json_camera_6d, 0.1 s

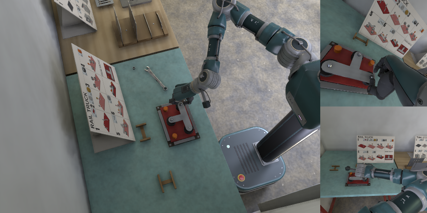R 95 -12 1307, 0 42 91, -100 3 -2, 9, tips 18 30 106, 17 65 108, 7 43 74, -10 40 66, -21 39 59. Base. Camera 1245, 0 -42 -91
{"arm": {"position": [0.095, -0.012, 1.307], "rotation": [0.037, 0.908, -0.417, -0.999, 0.032, -0.019], "gripper": 0.009, "thumb": [0.018, 0.030, 0.106], "index": [0.017, 0.065, 0.108], "middle": [0.007, 0.043, 0.074], "ring": [-0.010, 0.040, 0.066], "little": [-0.021, 0.039, 0.059]}, "base": [0.000, 0.000, 0.000]}

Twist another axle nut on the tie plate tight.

{"arm": {"position": [0.095, -0.011, 1.310], "rotation": [0.035, 0.908, -0.417, -0.999, 0.030, -0.018], "gripper": 0.009, "thumb": [0.018, 0.030, 0.106], "index": [0.017, 0.065, 0.108], "middle": [0.007, 0.044, 0.074], "ring": [-0.010, 0.041, 0.065], "little": [-0.021, 0.039, 0.060]}, "base": [0.000, 0.000, 0.000]}
